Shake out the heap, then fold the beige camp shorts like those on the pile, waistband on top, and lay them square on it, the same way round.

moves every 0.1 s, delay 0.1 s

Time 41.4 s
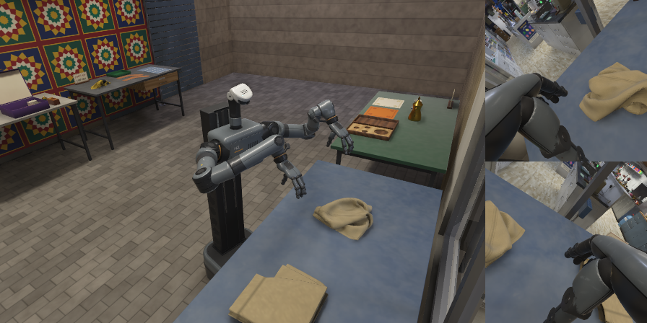C529 R550702544500600500566499425096t517487622i529606624m506607625r482607621e455672522 L617691616500600500434500575096t517513622i529394623m506393625r482393621e592703702

hold
R496499496500502500500
R491498490500506500500
R484497483500511500500
R478495476500516500500
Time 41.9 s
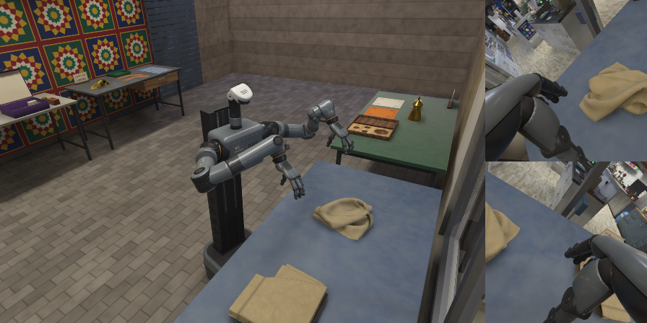C529 R547702542500600500561499421096t517487622i529606624m506607625r482607621e454672522 L617691616500600500434500575096t517513622i529394623m506393625r482393621e592703702

R475494472500519500500
R474494471500519500500
R474494472500518501500
R474494471500519501500
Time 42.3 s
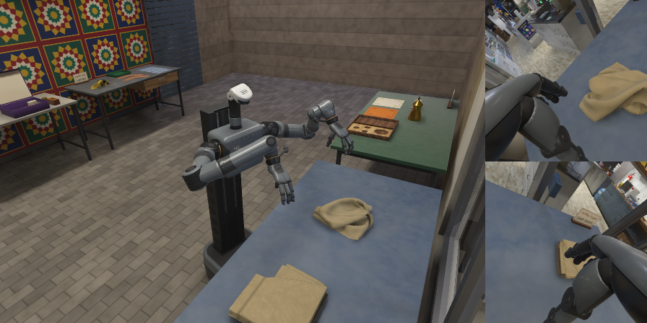C529 R536699530501600500538500407096t517487622i529606624m506607625r482607621e445669522 L617691616500600500434500575096t517513622i529394623m506393625r482393621e592703702

R474494471500519500500
R474495472500518500500e480488505
R474494472500518501500e482488505
R474493471500519501500e485493504
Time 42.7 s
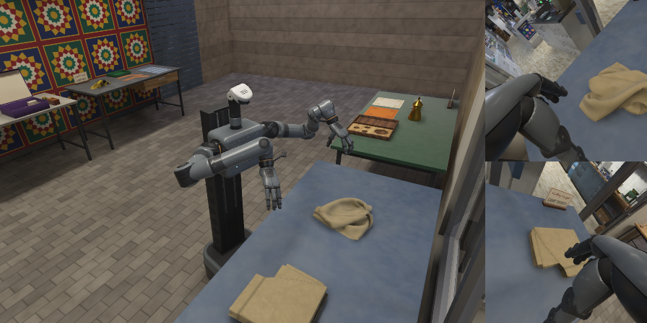C529 R525697518500600500511500401096t517487622i529606623m506607625r482607621e437666524 L617691616500600500434500575096t517513622i529394623m506393625r482393621e592703702

R474494471500519500500e486492505
R475495471500519500500e486489506
R475494472500519500500e488489506
R475494472500518500500e490496504
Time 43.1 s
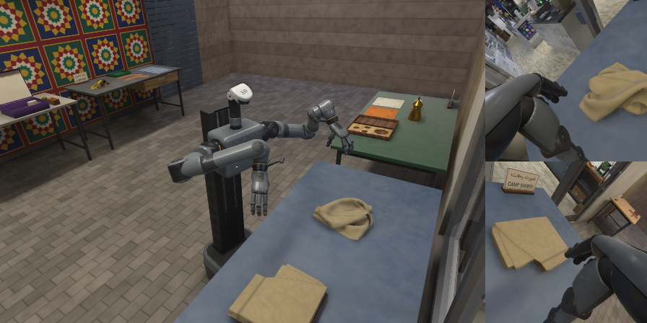C529 R513694505500600500482500402096t517487622i529606623m506607625r482607621e430662526 L617691616500600500434500575096t517513622i529394623m506393625r482393621e592703702

R478495475500516501500e492497503
R482497481500513501500
R490497488500508500500
R496499496
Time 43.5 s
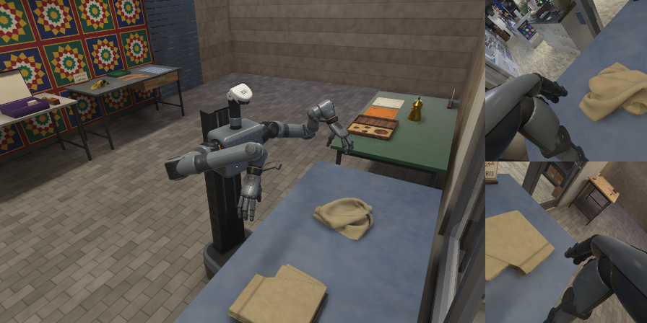C529 R504692495500600501460501408096t517487622i529606623m506607625r482607621e426660528 L617691616500600500434500575096t517513622i529394623m506393625r482393621e592703702

hold
hold
L499500499
R503499502500497498500 L496502490e501490504
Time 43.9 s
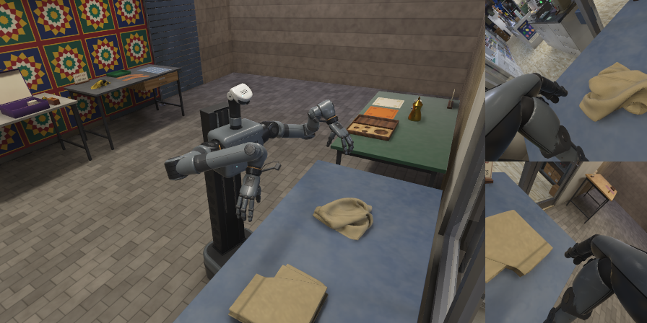C529 R504692495500600500460501408096t517487622i529606623m506607625r482607621e426660528 L617691616500600500434500575096t517513622i529394623m506393625r482393621e592703702

R505498506500493495500 L491506480e503480505
R507498509501490491500 L487511470e506479499
R509497511502487489500 L483514462e510484488
R510496512502486488500 L483517460e511490482
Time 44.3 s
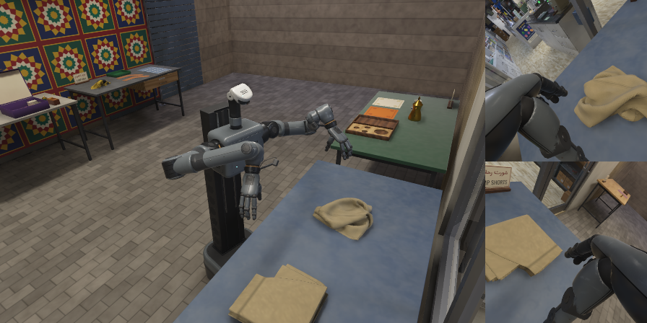C529 R507692498509600502471504404096t517487622i529606623m506607625r482607621e423660529 L613694607500600501434499575096t517513622i529394623m506393625r482393621e594696702

R511496513502486488500 L484521460e511497478
R511497513502486488500 L485523463e510503476
R512497513503486487500 L486524466e509507473
R511497512503486487500 L487525469e506516473
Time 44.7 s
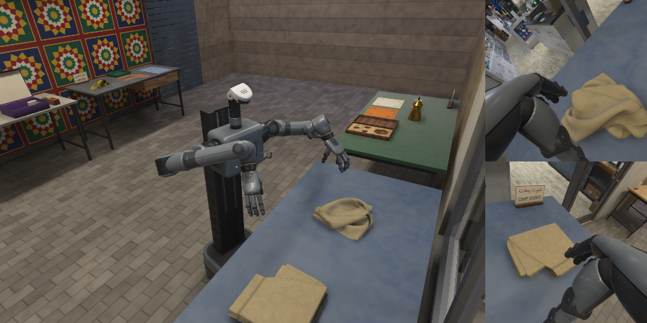C529 R513690505528596509496511401096t517487622i529606623m506607625r482607621e413659535 L605704589500600501434499575096t517513622i529394623m506393625r482393621e599694690

R511496512502486487500 L488526472e503521474
R511496512502486488500 L489528475
R512496512502486488500 L489529477
R512497512502486487500 L491530480
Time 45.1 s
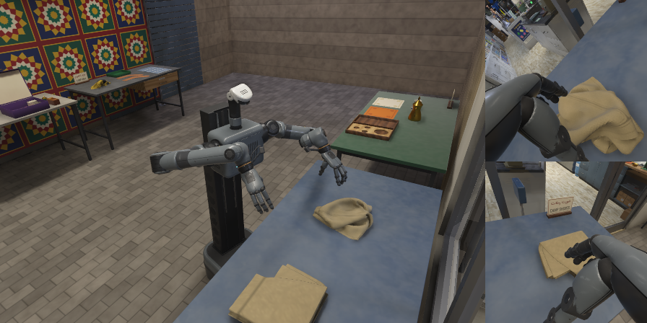C529 R518689509540590518516512402096t517487622i529606623m506607625r482607621e408659539 L600715579500600501434499575096t517513622i529394623m506393625r482393621e600700682

R512498512503486487500 L492531483
R511498511503486488500 L492532486
R512497511502486488500 L493534488
R512497512502486487500 L495538490
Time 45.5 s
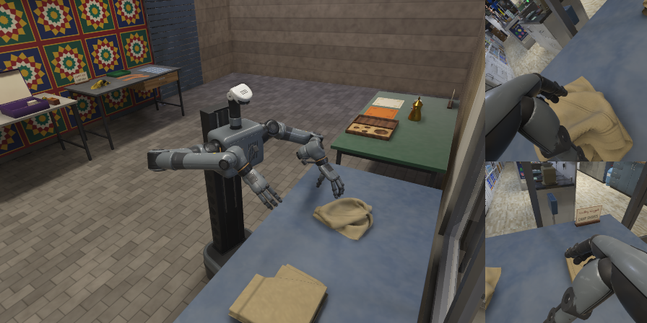C529 R523687515550581530538510408096t517487622i529606623m506607625r482607621e403658543 L596728572500600500434500575096t517513622i529394623m506393625r482393621e599707676

R512497512502486487500 L496541492
R512498512503486488500 L498541496
R512498511503486488500 L499540499
R510498508502489490500 L500532500e495508505
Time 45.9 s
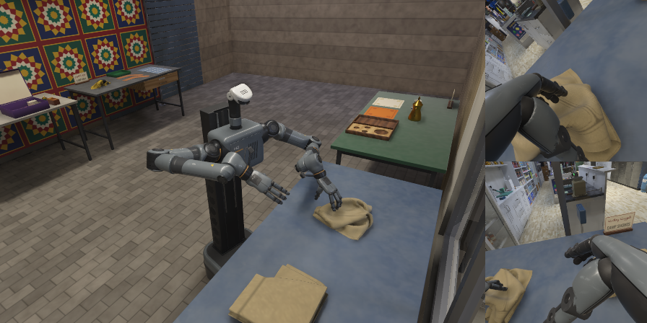C529 R530686521556569546560503420096t517487622i529606623m506607625r482607621e402659543 L594747569500600500434500575096t517513622i529394623m506393625r482393621e595715676

R507499506501492492500 L500523500
R504499504 L500512501
L500504501500499500500
hold
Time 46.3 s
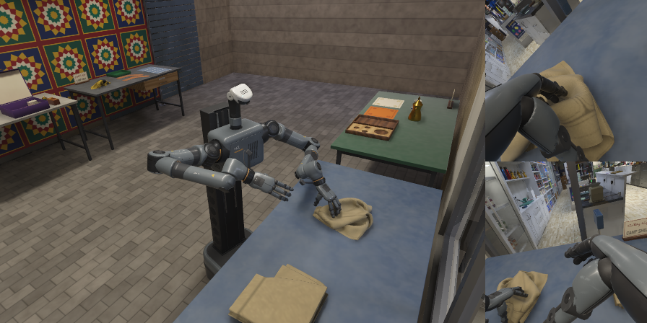C529 R532685523558565550566500425096t517487622i529606623m506607625r482607621e403660543 L594754569500600500434500575096t517513622i529394623m506393625r482393621e594717677

L500500500500500500500
Lt500498501i500502501m500503500r500503500
Lt500496501i500504501m500505500r500505500
L500501500m500505500r500505500
Lt500496501i499505500m500505500r500505500
L500502500t500492501i499506500m500505500r500505500
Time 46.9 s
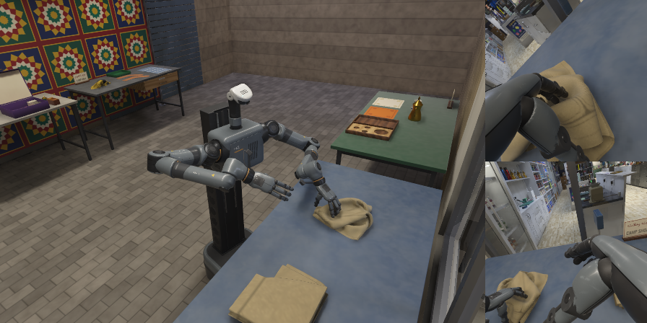C529 R532685523558565550566500425096t517487622i529606623m506607625r482607621e403660543 L595754569500600500434500575095t517509623i529398625m506397624r482397621e594717677

Li499505500m500505500r500505500
Li499506500m500505500r500505500
Lt500497500i499506500m500505500r501506500
Lt500497499i499505500m500505500r501506500
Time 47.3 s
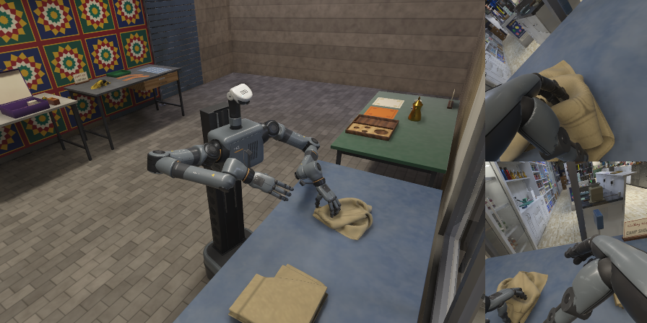C529 R532685523558565550566500425096t517487622i529606623m506607625r482607621e403660543 L595754569500600500434500575080t517501624i528406625m506403624r483403621e594717677

Lt500497499i499506500m500505500r501506500
Lt500496500i499506500m500505500r501506500
Lt499494500i499506500m500505500r501506500
Lt499493500i499505500m500505500r501506500
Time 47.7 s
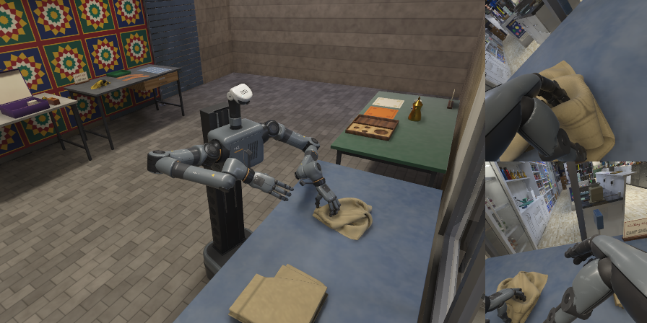C529 R532685523558565550566500425096t517487622i529606623m506607625r482607621e403660543 L595754569500600500434500575071t517498623i527412625m506408624r483409621e594717677

Li499505500m500505500r501505500
Lt500495500i500505500m500505500r500505500
Lt500495500i500505500m500505500r500505500
Lt500495500i500505500m500505500r500505500
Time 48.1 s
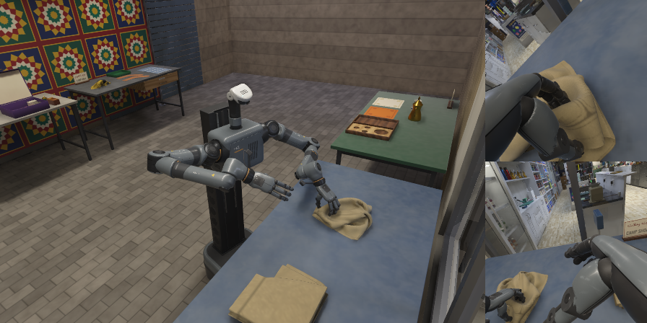C529 R532685523558565550566500425096t517487622i529606623m506607625r482607621e403660543 L595754569500600500434500575056t517490623i527419625m506415624r484416621e594717677

Lt500496500i500505500m500505500r500505500
Lt500496500i500505500m500505500r500505500
Lt500496500i500505500m500505500r500505500
Lt500496500i500505500m500505500r500505500
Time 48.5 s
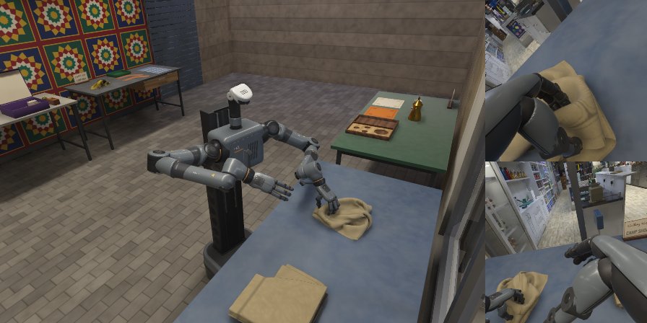C529 R532685523558565550566500425096t517487622i529606623m506607625r482607621e403660543 L595754569500600500434500575046t517485623i526425625m506420624r485421621e594717677

Lt500496500i500505500m500505500r500505500
Lt500496500i500505500m500505500r500505500
Lt500496500i500505500m500505500r500505500
Lt500496500i500505500m500505500r500505500
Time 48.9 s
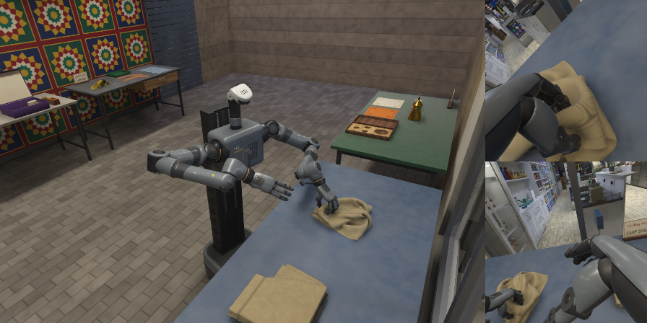C529 R532685523558565550566500425096t517487622i529606623m506607625r482607621e403660543 L595754569500600500434500575036t517481623i526431625m506426625r485426621e594717677

Lt500496500i500505500m500505500r500505500
Lt500496500i499505500m500505500r500505500
Lt500496500i499506500m500505500r500505500
Lt500496500i499506500m500505500r500505500
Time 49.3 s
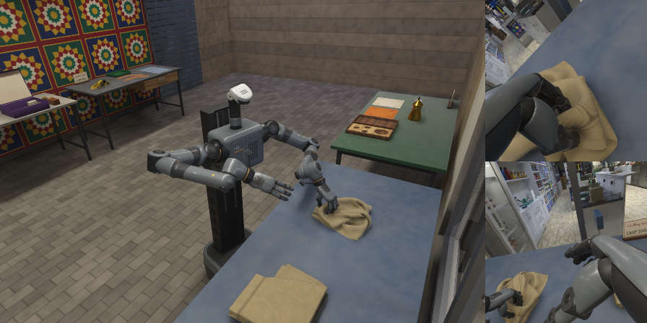C529 R532685523558565550566500425096t517487622i529606623m506607625r482607621e403660543 L595754569500600500434500575026t517477623i525436625m506432625r485430621e594717677

Lt500496500i499506500m500505500r500506500
Lt500495500i499506500m500505500r501506500
Lt500495500i499507500m500505500r501506500
Lt500495500i499507499m500506500r501507499
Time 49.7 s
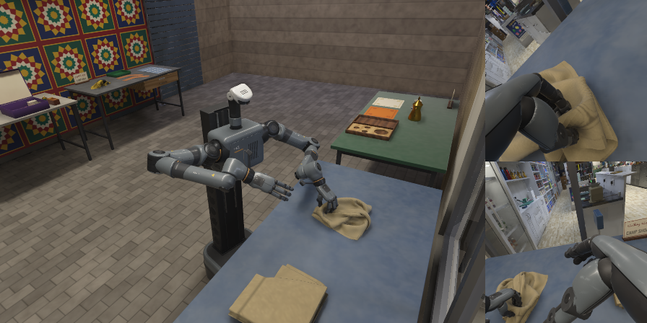C529 R532685523558565550566500425096t517487622i529606623m506607625r482607621e403660543 L595754569500600500434500575015t517472624i524443625m506437625r486436622e594717677

Lt500495500i499508499m500506500r501507499
Lt500495500i499507499m500506500r501506499
Lt500494500m500506500r500505500
Lt500493500m500506500r500505500
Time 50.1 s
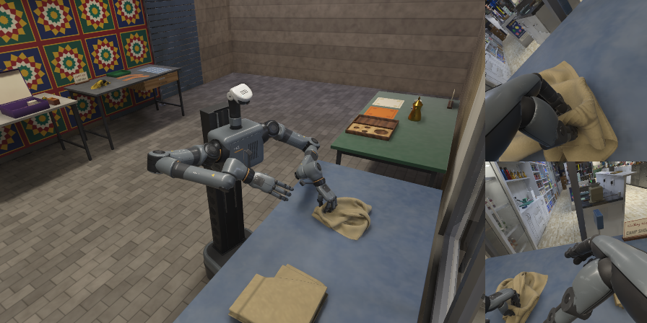C529 R532685523558565550566500425096t517487622i529606623m506607625r482607621e403660543 L595754569500600500434500575005t516469624i524449625m506444625r487443621e594717677

Lt500496499i500502499m500507499r500505500
Lt501495499i500503499m500505499r501506500
Lt502481494i499510496m500506497r501506499
Lt504468488i499516493m500508495
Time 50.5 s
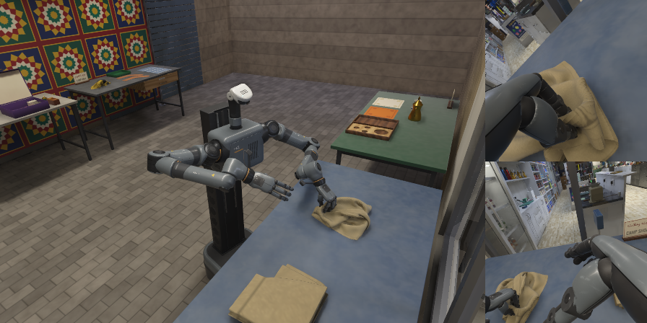C529 R532685523558565550566500425096t517487622i529606623m506607625r482607621e403660543 L595754569500600500434500575002t516469625i524451624m506449626r487448622e594717677

Lt506459480i498522488m500511493
Lt506460481i498522489m500510494r500502500
hold
hold
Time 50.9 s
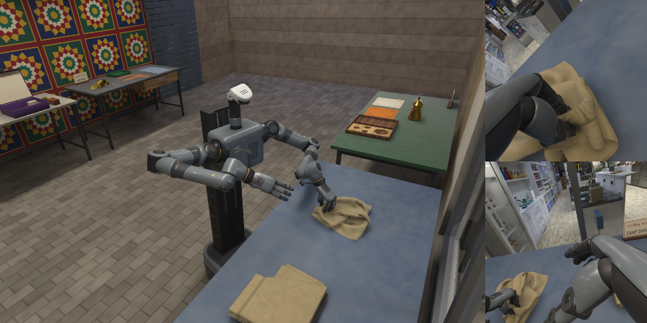C529 R532685523558565550566500425096t517487622i529606623m506607625r482607621e403660543 L595754569500600500434500575000t515465624i524450625m506449625r487451621e594717677

Lm500511494
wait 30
L500491500
L501481500
L502469501
L503461501
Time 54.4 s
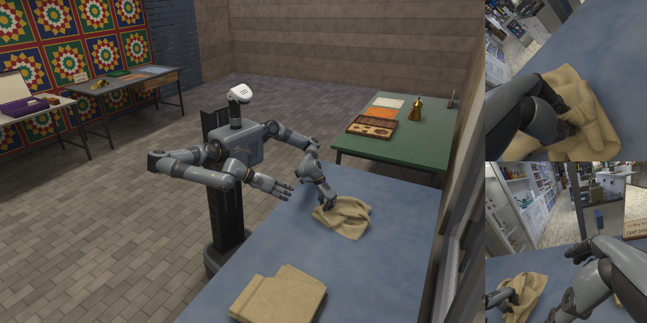C529 R532685523558565550566500425096t517487622i529606623m506607625r482607621e403660543 L595749569500600500434500575000t515465624i524450625m506449625r487451622e595715677

L504456501
L505456501499500499500
L505457501497500497500e507483497
L505458501496500496500e507482500
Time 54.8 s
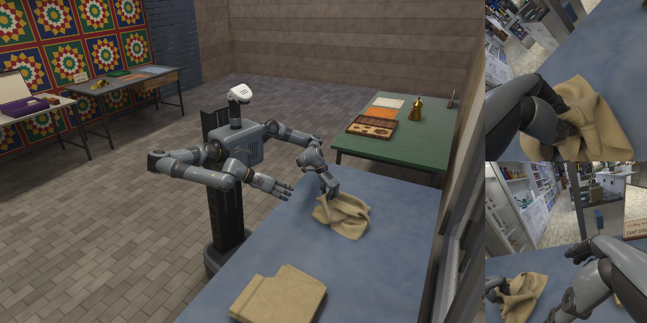C529 R532685523558565550566500425096t517487622i529606623m506607625r482607621e403660543 L597733569500600499434501575000t515465624i524450625m506449625r487452622e598710675

L506457502495500495500
L507457502494500495500
L508458503494500495500
L509457502495500494500
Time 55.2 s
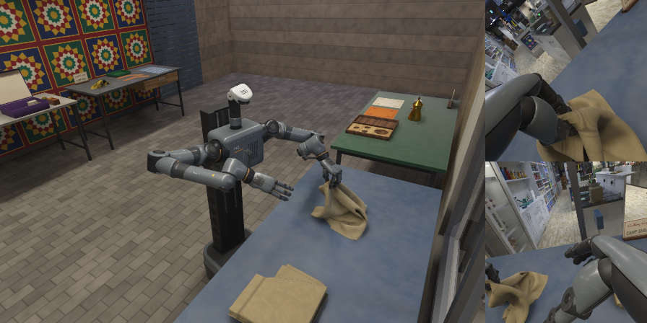C529 R532685523558565550566500425096t517487622i529606623m506607625r482607621e403660543 L600713570508599490434512574000t515465624i524450625m506449625r487452622e600702676

L509458502495500494500
L508458502494500495500
L507459503494500495500
L507457503495500495500
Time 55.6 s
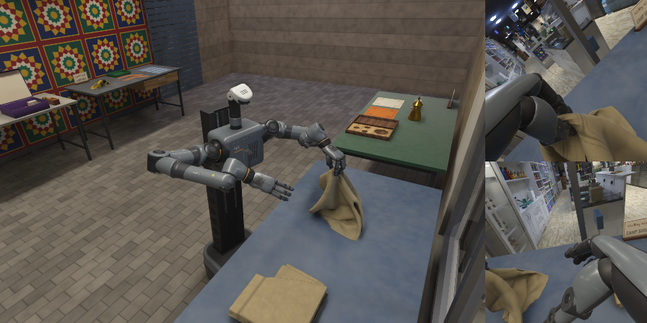C529 R532685523558565550566500425096t517487622i529606623m506607625r482607621e403660543 L604695570515597482436524573000t515465624i524450625m506449625r487452621e602697675

L506457502495499495500
L505457501494500494500
L504458501492500493500
L503457502491500492500e502487502
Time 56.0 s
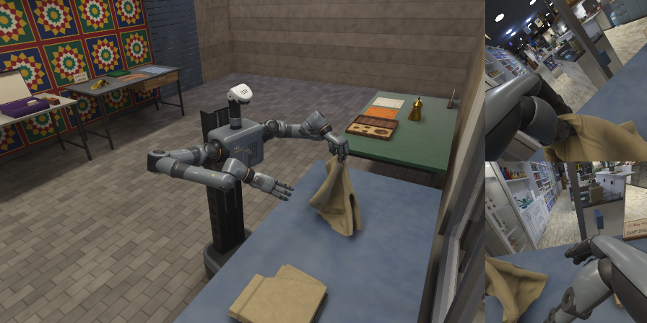C529 R532685523558565550566500425096t517487622i529606623m506607625r482607621e403660543 L607677570523594474438535570000t515465624i524450625m506449625r487452621e603691673

L502458502491500491500
L501457502491500491500
L501457501491500491500
L502458501491500491500
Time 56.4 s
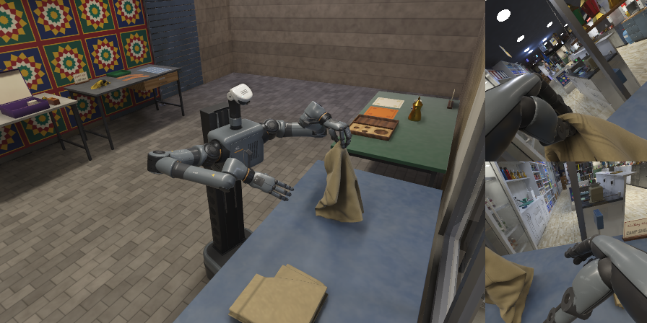C529 R532685523558565550566500425096t517487622i529606623m506607625r482607621e403660543 L609658571534586462443552564000t515464624i524450625m506449625r487452621e604686672

L501459502491500491500
L501458502490500492500
L501457502490500492500
L500458501491500491500
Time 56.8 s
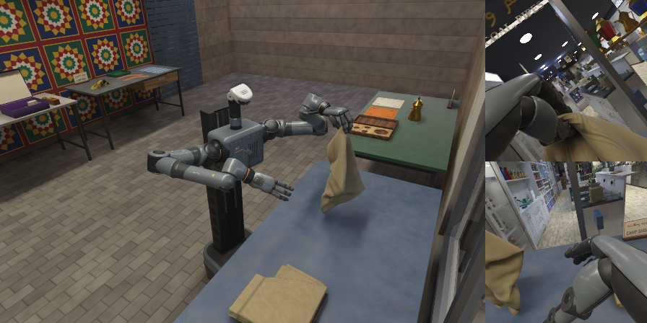C529 R532685523558565550566500425096t517487622i529606623m506607625r482607621e403660543 L610643571543576452449565557000t515464624i524450625m506449625r487452621e604683671

L500459501491500491500e501488497
L500460501491500491500
L500467502492500493500
L499476501494500495500
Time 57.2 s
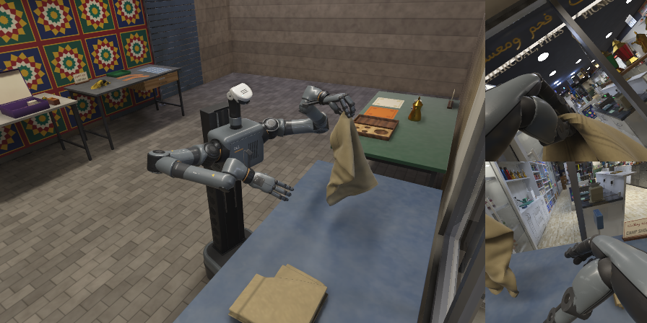C529 R532685523558565550566500425096t517487622i529606623m506607625r482607621e403659543 L610623571553562441459579546000t515464624i524450625m506449625r487452621e604677668

L499487500
L500496500
hold
hold
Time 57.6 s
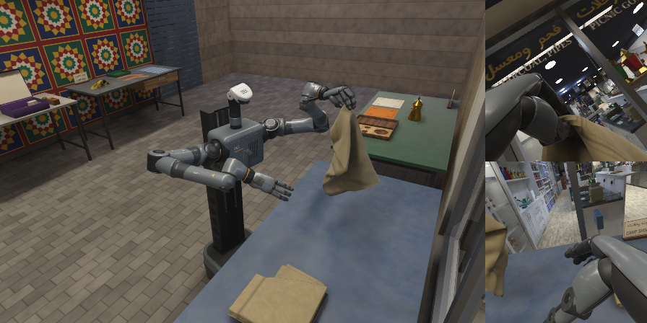C529 R532685523558565550566500425096t517487622i529606623m506607625r482607621e403659543 L610618570554558439462582543000t515464624i524450625m506449625r487452621e604676667

hold
hold
hold
hold
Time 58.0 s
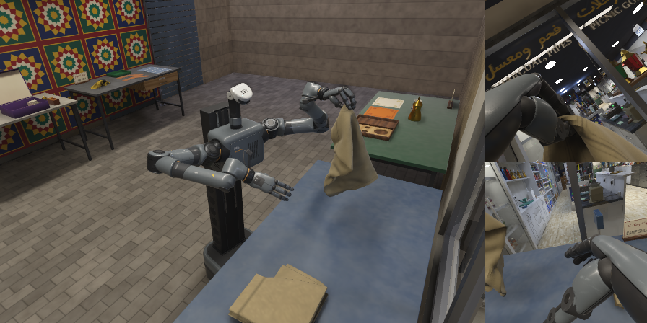C529 R532685523558565550566500425096t517487622i529606623m506607625r482607621e403659543 L610618571554558439462582543000t515464624i524450625m506449625r487452621e604676667

hold
hold
hold
hold
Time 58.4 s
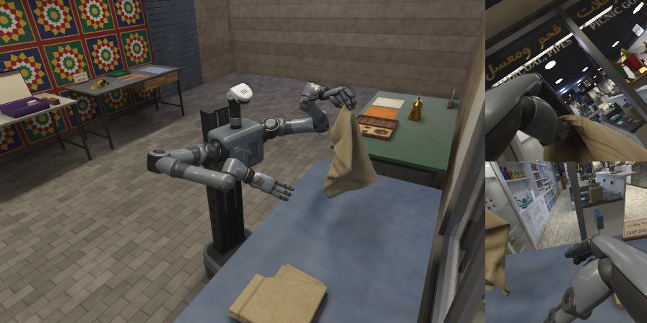C529 R532685523558565550566500425096t517487622i529606623m506607625r482607621e403659543 L610618571554558439461582543000t515464624i524450625m506449625r487452621e604676667

hold
hold
hold
hold
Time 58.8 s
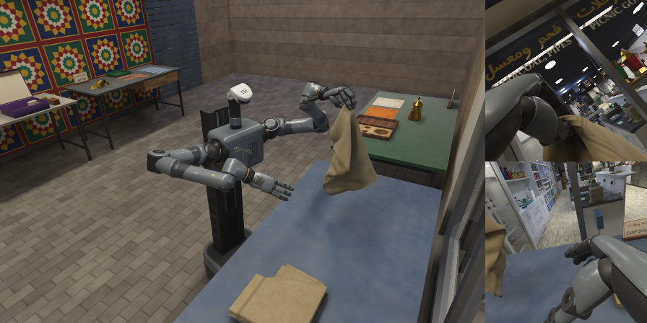C529 R532685523558565550566500425096t517487622i529606623m506607625r482607621e403659543 L610618571554558439461582543000t515464624i524450625m506449625r487452621e604676667

hold
hold
hold
hold
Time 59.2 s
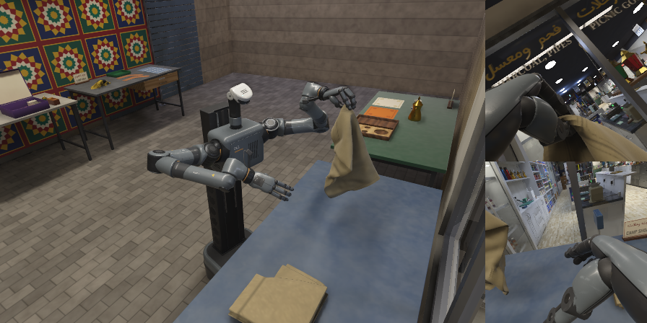C529 R532685523558565550566500425096t517487622i529606623m506607625r482607621e403659543 L610618571554558439461582543000t515464624i524450625m506449625r487452621e604676667

hold
hold
hold
hold
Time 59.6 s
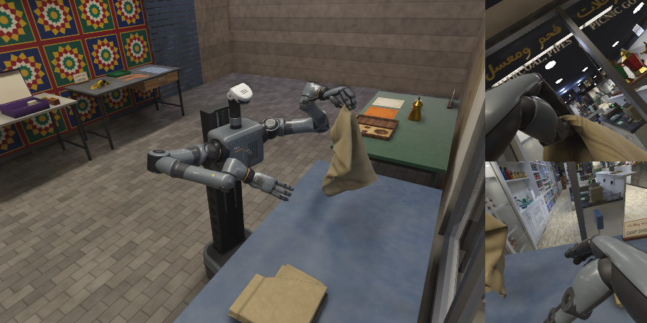C529 R532685523558565550566500425096t517487622i529606623m506607625r482607621e403659543 L610618571554558439461582543000t515464624i524450625m506449625r487452621e604676667

hold
hold
hold
hold
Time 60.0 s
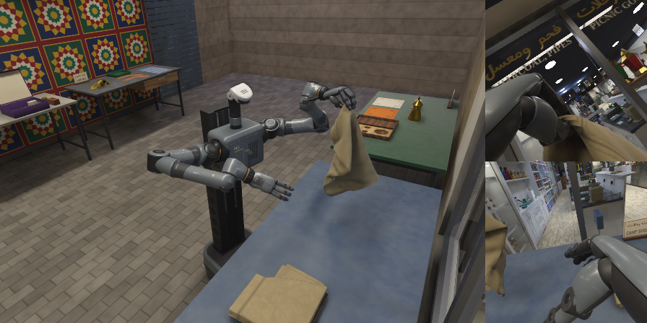C529 R532685523558565550566500425096t517487622i529606623m506607625r482607621e403659543 L610618571554558439461582543000t515464624i524450625m506449625r487452621e604676667

hold
hold
hold
hold
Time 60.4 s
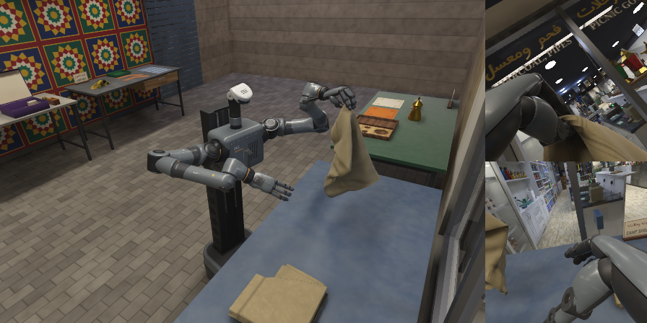C529 R532685523558565550566500425096t517487622i529606623m506607625r482607621e403659543 L610618571554558439461582543000t515464624i524450625m506449625r487452621e604676667

hold
hold
hold
hold
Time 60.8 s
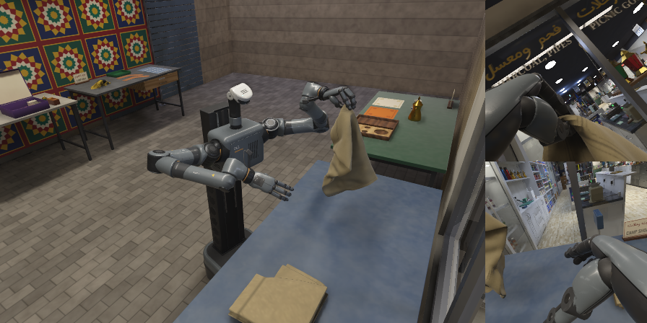C529 R532685523558565550566500425096t517487622i529606623m506607625r482607621e403659543 L610618571554558439461582543000t515464624i524450625m506449625r487452621e604676667

hold
hold
hold
hold
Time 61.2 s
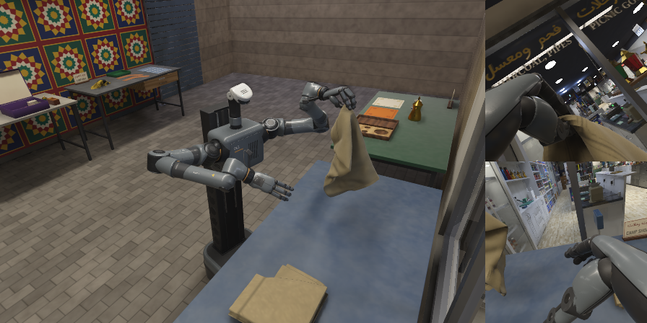C529 R532685523558565550566500425096t517487622i529606623m506607625r482607621e403659543 L610618571554558439461582543000t515464624i524450625m506449625r487452621e604676667

hold
hold
hold
hold
